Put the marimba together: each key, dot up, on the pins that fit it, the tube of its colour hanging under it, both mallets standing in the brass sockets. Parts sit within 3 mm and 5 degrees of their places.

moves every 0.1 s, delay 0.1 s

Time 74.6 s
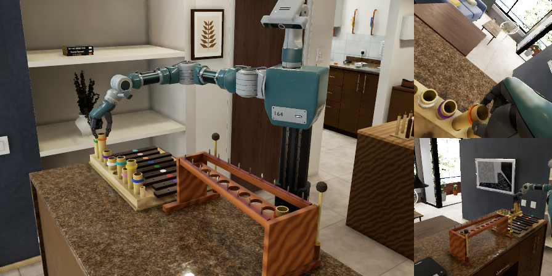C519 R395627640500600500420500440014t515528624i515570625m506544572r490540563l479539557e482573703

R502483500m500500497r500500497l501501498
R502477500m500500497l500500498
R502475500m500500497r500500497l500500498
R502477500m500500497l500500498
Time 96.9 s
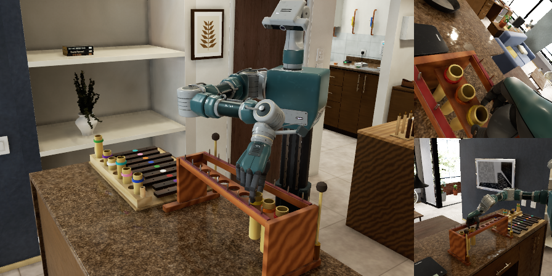C519 R538622497499600500454500411022t514521624i515573625m507544573r490540562l478539558e491577580

R501474501r500500502
R500462502r500500502
R495457506501500500500t500496500i500503500r500500502
R479468520501502499500e482484517
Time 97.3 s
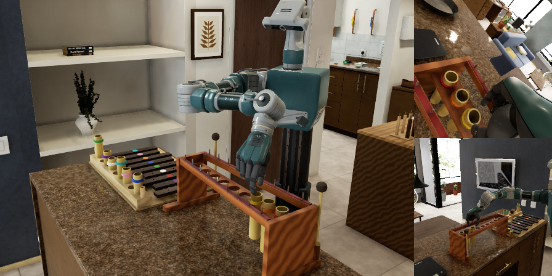C519 R537613498499600500454499411022t514521624i515573625m507544574r490540565l479539560e491573580

R462484534500504500500e467493532
R450495543500505500500e460500543
R449499545500504500500e462505547
R450500544501504500500e465504551
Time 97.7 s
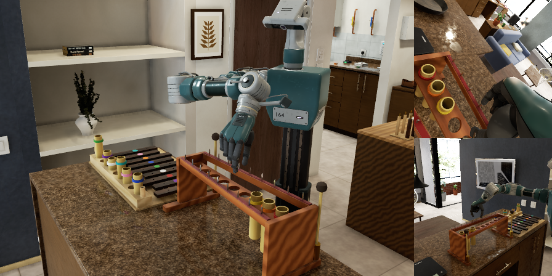C519 R527604507500600500451500413027t514517624i515576625m507544574r490540566l479539560e479569591

R452500543501504500500e470504552
R452499543501505500500e473503556
R451499543500505500500
R450500544500505500500
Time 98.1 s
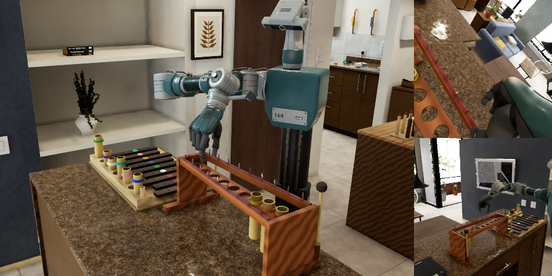C519 R502604527500600500445500417028t514517624i515576625m507544574r490540566l479539560e466570613

R450500544501505500500
R450499544501504500500
R451500543501504501500
R451500543500505501500
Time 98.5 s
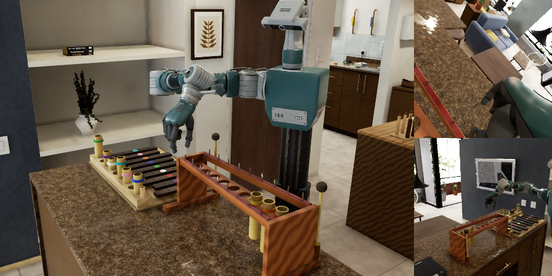C519 R481604545501600500439501421028t514517624i515576625m507544574r490540566l479539560e460573638

R451500544500505500500
R452500545500505500500
R453500547500504500500
R455502548500504500500
